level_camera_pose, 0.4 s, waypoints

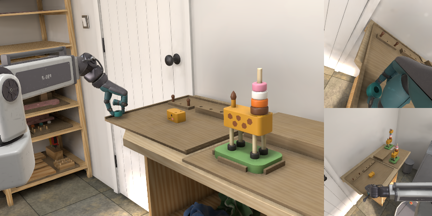R -196 411 1427, 0 100 0, 95 0 32, 10, tips 15 24 122, 15 65 123, 6 33 80, -9 30 73, -17 31 63. Base. Camera 447, -2 27 96, 100 6 0
R451603607500600500595500532010t500500500i500500500m500500500r500500500l500500500 B500500500

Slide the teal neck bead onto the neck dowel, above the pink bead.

R463591602500600500595500531000t502516495i502487497m501499494r500498494l500499496
